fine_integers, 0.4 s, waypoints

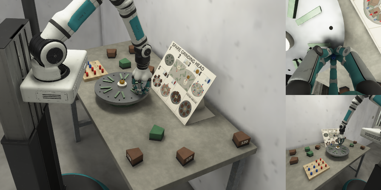R 420 312 96, 0 0 -100, 38 -93 0, 10, tips 0 -13 146, 12 -4 147, 8 11 146, -8 10 147, -12 -4 146. Base. Camera 475 -1098 1082, -3 81 -58, 100 5 2
41979,31161,9570,-30812,-6057,5,996,0,-1305,14586,1240,-386,14656,751,1064,14571,-750,1045,14659,-1237,-406,14612,0,0,0

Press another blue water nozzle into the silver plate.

41946,31161,8631,-30801,-6030,-23,0,0,-81,13874,-787,272,13296,-308,-385,13446,505,-704,13308,659,91,13413,-2,-6,1
